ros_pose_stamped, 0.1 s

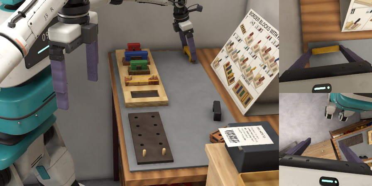R 334 -164 1154, 0 0 -100, 0 100 0, 128. L 365 799 859, 23 16 -96, 55 -83 0, 123. Base. Camera 735 -833 1591, -31 81 -50, 93 36 2
right_pose: {position: {x: 0.3341, y: -0.1640, z: 1.1539}, orientation: {x: 0.000, y: 1.000, z: 0.000, w: 0.000}}
right_gripper: {position: 0.1280}
left_pose: {position: {x: 0.3645, y: 0.7990, z: 0.8590}, orientation: {x: -0.948, y: -0.284, z: -0.136, w: 0.041}}
left_gripper: {position: 0.1228}
base: {forward: 0.0000, left: 0.0000, turn_left: 0.000}

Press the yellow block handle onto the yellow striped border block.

right_pose: {position: {x: 0.3342, y: -0.1641, z: 1.1539}, orientation: {x: 0.000, y: 1.000, z: 0.000, w: 0.000}}
left_pose: {position: {x: 0.3647, y: 0.7984, z: 0.8589}, orientation: {x: -0.948, y: -0.284, z: -0.135, w: 0.042}}
left_gripper: {position: 0.1050}
